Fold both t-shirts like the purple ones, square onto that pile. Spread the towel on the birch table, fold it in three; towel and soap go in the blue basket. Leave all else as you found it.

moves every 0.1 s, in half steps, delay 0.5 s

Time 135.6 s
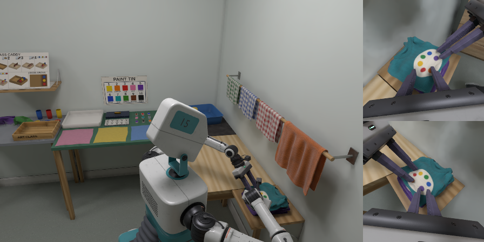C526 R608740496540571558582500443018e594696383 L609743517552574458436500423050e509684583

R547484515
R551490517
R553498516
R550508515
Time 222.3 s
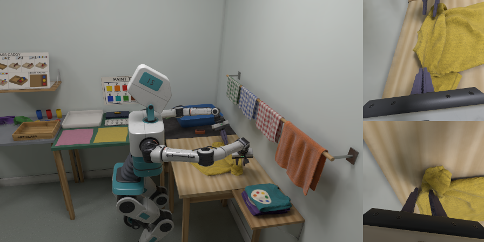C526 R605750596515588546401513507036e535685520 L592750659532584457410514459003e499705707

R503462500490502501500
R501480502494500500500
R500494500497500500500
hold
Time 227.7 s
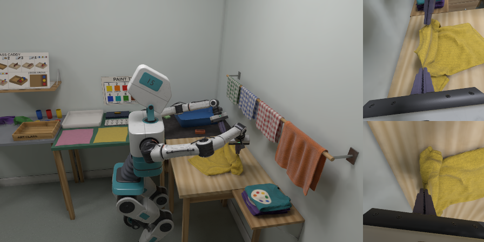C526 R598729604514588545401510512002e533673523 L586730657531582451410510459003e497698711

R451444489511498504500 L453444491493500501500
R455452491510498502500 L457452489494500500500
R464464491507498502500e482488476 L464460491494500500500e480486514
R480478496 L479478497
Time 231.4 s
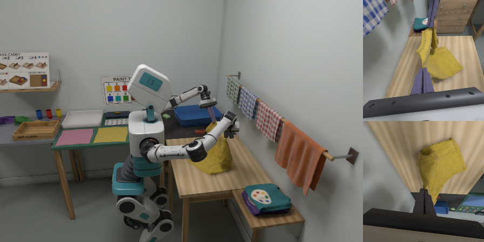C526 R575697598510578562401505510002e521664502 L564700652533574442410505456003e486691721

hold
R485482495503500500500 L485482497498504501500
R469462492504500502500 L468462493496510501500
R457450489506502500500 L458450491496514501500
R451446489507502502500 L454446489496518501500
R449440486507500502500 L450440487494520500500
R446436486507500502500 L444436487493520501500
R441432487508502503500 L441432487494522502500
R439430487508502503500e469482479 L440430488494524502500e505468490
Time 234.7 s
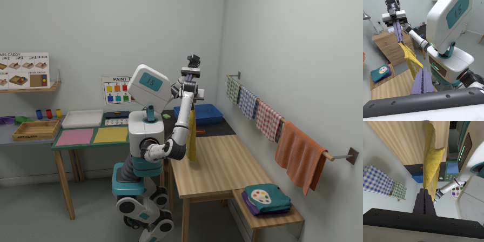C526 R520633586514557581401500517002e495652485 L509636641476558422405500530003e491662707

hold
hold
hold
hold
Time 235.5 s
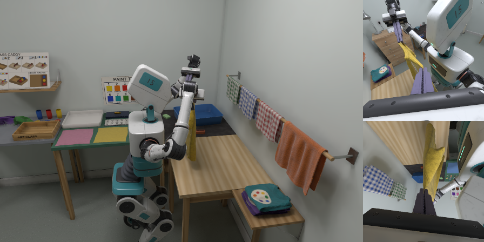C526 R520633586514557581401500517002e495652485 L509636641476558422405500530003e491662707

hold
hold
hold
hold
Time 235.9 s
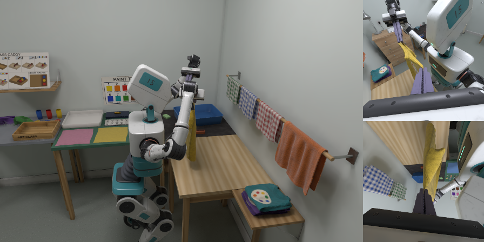C526 R520633586514557581401500517002e495652485 L509636641476558422405500530003e491662707

hold
hold
hold
hold
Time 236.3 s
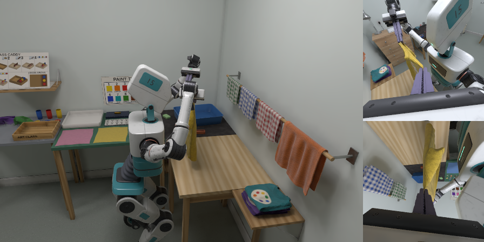C526 R520633586514557581401500517002e495652485 L509636641476558422405500530003e491662707

hold
hold
hold
hold
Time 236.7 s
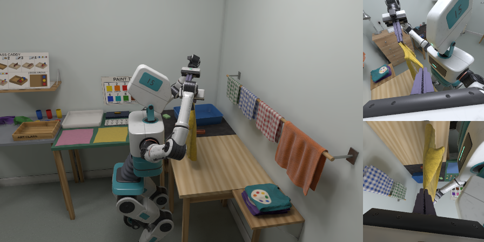C526 R520633586514557581401500517002e495652485 L509636641476558422405500530003e491662707

hold
hold
hold
hold
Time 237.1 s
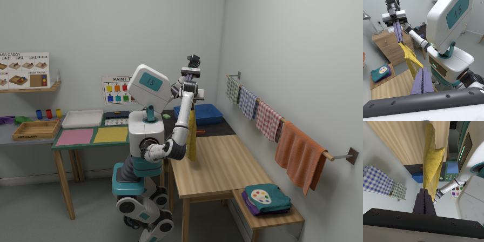C526 R520633586514557581401500517002e495652485 L509636641476558422405500530003e491662707

hold
hold
hold
R487500498 L487502498500492500500
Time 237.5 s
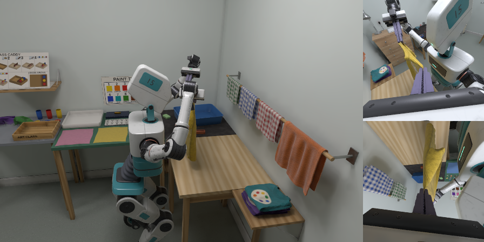C526 R520633586514557581401500517002e495652485 L509636641476558422405500530003e491662707

R475502495497500500500 L475504495500484500500
R469504495 L471506496500480500500
R475508495 L475508498501480502500
R480512496498500501500 L479512497501478502500
R482516497 L482514497503478500500
R485518497497500500500 L486516499502476499500
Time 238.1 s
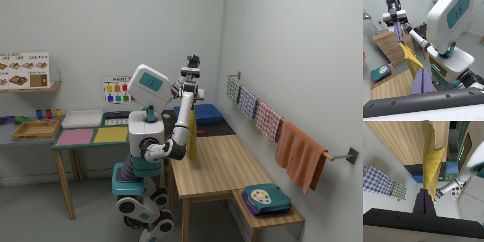C526 R520633586513557581401500517002e495652485 L508636641478558421404500528003e490663709

R489520496497500500500 L492518499502476499500
R492522499 L497522500501474502500
R497526500498500501500 L501526502501474502500e460508527
R506534500496498501500 L507534502503474500500
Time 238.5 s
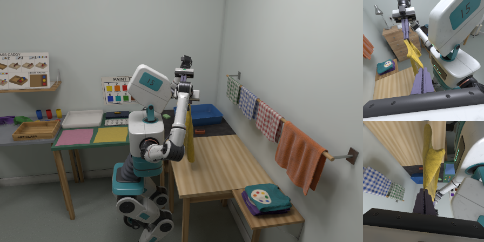C526 R514635585514558580401500517002e493653484 L502638640491558419401500512003e483666716

R511542501496498501500 L514540504503476500500
R521550503496498501500e501518489 L525550505504476502500
R528558505496498501500 L531558505504476502500
R535560507494498500500 L535560507506480500500
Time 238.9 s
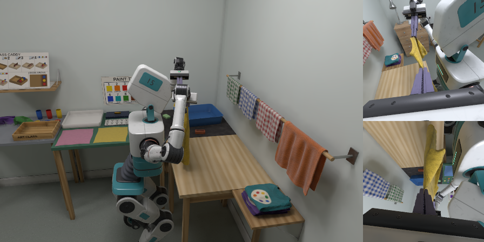C526 R511639584514559579401500517002e492655482 L500642640506560420400500493003e476669722

R542558509494498500500 L539558509506486500500
R550558510494500500500 L547556509506490500500
R559558510493500498500 L557558512507492499500
R566558512493498498500 L566558512507494499500
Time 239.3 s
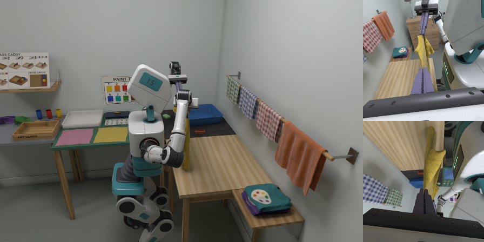C526 R514648585512562578401500516002e493659479 L503651640520562424403500474003e469672728

R570560514493500498500e519504510 L569558513507494499500
R569562513495500497500 L571560513507494499500e510518499
R567560511495500497500 L569560513507494499500e507512499
R569564513493500498500 L566562512507494499500e513516497
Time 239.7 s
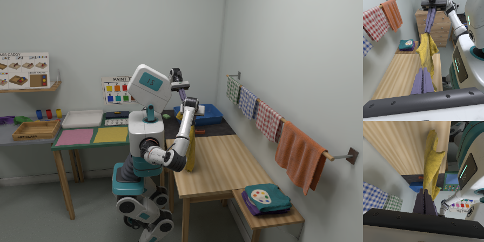C526 R523661587512565575401501515002e496663479 L512664642529565429407501463003e466678730

R567566514493500498500 L566564512507496499500e520518493
R569566513492500497500 L569566513507498499500
R570566511492500497500 L569566513507498499500
R569566513495500497500 L567564514507498499500
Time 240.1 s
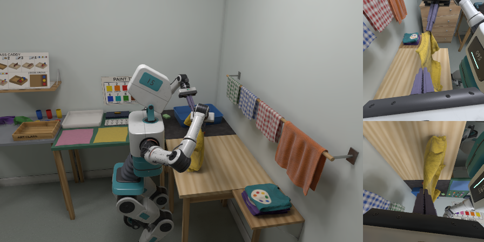C526 R538675590512568572401503513002e501664481 L527678645531568434409503459003e469682730

R567566514495500497500 L566564512509498498500
R566566512492500497500 L564564511510498499500
R566564512492502497500 L563562512507498499500
R563562512495502497500 L563558512507500499500
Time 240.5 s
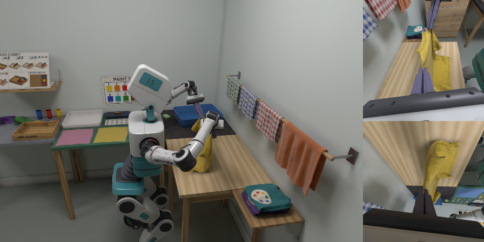C526 R553689592512572568401505512002e508666486 L542692647533572438410505458003e473686729

R563560512495500497500e529510534 L562558511507500499500
R563560512495500497500 L560558509507498499500
R563556512495500497500 L560556512506498498500e527510479
R559556510493500495500 L557552512506500498500
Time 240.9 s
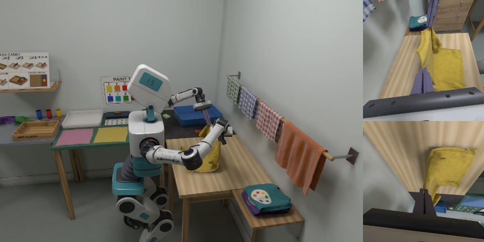C526 R568704595513575564401507511002e516669492 L557706650533576443410508458003e480691725

R556554510493502495500 L554552511506500498500
R553552510495502497500 L550550510507498499500
R549550508495500497500 L547548509507498499500
R543548508 L543544508506498498500
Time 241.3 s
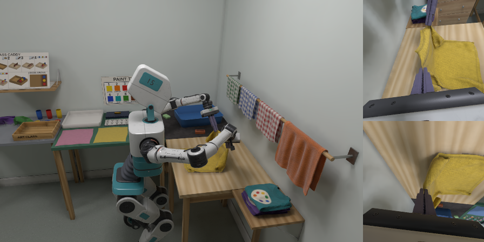C526 R582718598514578561401509511002e523672500 L570720652533578447410509458003e487695720

R541544508497500497500 L538542507506498498500
R538542507496500495500 L535540507
R535540507496500495500 L534538506503500497500
R532540507497500497500 L531536505505500496500
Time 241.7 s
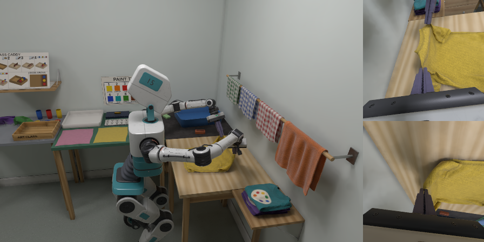C526 R594730600516581557401512510002e529677510 L583731654533580450409512459003e493697715

R531536505497500497500 L528534505506498498500
R528534505497500497500 L526532506
R522530505497500497500 L522528505
R513518502 L513516502502500499500
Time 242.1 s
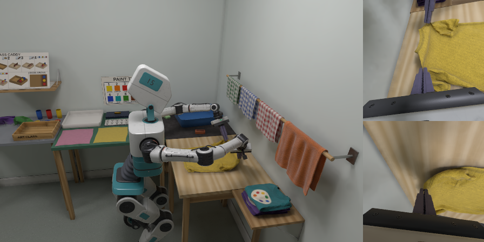C526 R603740602517582555401514509002e534682518 L591741656534582454410514459003e498700709

R506504500499502498500
hold
hold
hold
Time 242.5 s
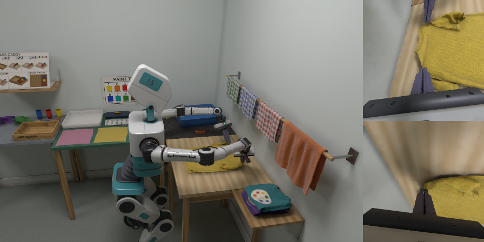C526 R610749603518583554402516508002e536688525 L598749657535583456410516459003e502702704

hold
hold
R503502500500500500510 L503504500500498500510
R504506502500500500524 L506506500500498500524
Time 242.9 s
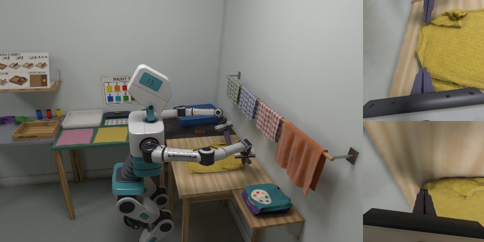C526 R612751603519583553402517509002e537689527 L599751657535583457410517460003e503703703

R504506502
R504500502500500500532 L504500502500500500532
R503492500 L504494502
R501486502 L503484500
R500472497496498501500 L498464504503494503500e504468502
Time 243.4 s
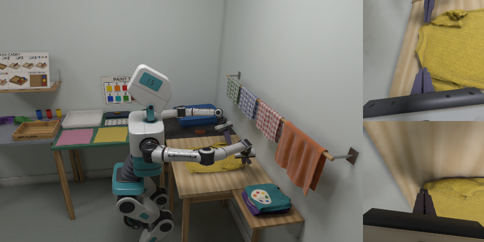C526 R612751603519583552402517509002e537689527 L600751657535583457410517459003e503703702

R498460494493496504500 L494448508505488509500e504456499
R494454492490496506500 L489446515506484510500
R491456492487494506500 L486456517505480512500
R484460487484492506500 L480460520505474515500
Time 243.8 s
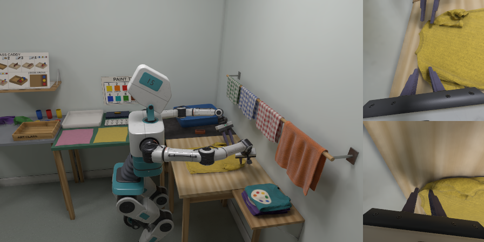C526 R613751604519583552402517509034e537689528 L600751657535583457410516459035e503703701

R476462484481490506500 L476462521505472515500
R468464480480488507500 L473466521505470515500
R458466478477488507500 L468470524506470516500
R448472473477488507500 L464474525506470516500
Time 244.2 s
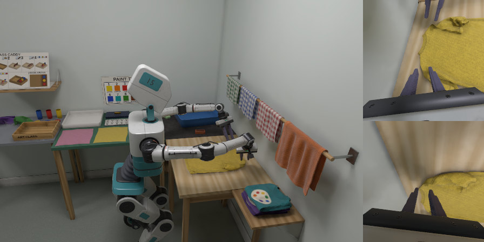C526 R612742602515587548401514505034e537685532 L599740660534587463414513451035e504696701

R443476473480490507500 L463478524505472515500
R440482472481490506500e486462475 L463486524503474513500
R438488474482490507500 L463492524503476513500
R441492477484492506500 L463496521505478512500
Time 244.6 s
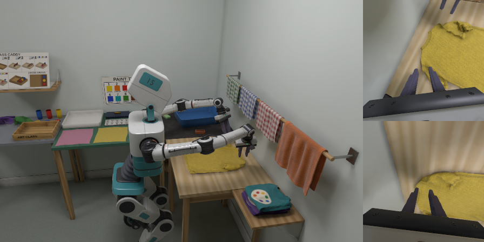C526 R606733599507593536401509495034e536678538 L593732664531591474426506433035e503689703

R453496479488494505500 L470496515503482510500e486486512
R471500488493496504500 L484498509
hold
hold
